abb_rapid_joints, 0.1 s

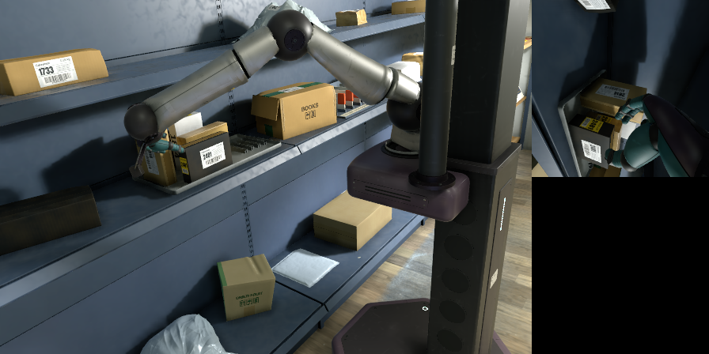R joints -60 56 -9 57 122 -78 -138, 553 369 929, 17 -82 -55, 98 21 0, 51, tips 15 13 125, 24 79 126, 7 80 126, -10 40 66, -21 39 59. Torso joints 584. Base. Camera -376 919 1258, 67 -64 -39, -72 -69 -10
MoveAbsJ [-59.9,56.3,-9.2,57.2,121.8,-78.0,-138.4], vmax, fine, tool0;
g_MoveTo 51.1;
Set_thumb [15.4,13.5,124.6];
Set_index [24.2,79.3,125.7];
Set_middle [6.6,79.8,125.9];
Set_ring [-9.6,40.2,65.9];
Set_little [-21.4,38.9,59.5];
Set_torso [584.2];
Set_base [0.0,0.0,0.0];

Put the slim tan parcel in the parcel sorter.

MoveAbsJ [-61.9,48.5,-11.0,72.2,113.5,-63.6,-137.2], vmax, fine, tool0;
g_MoveTo 51.0;
Set_little [-21.0,38.9,59.2];
Set_base [-0.1,-0.1,0.0];
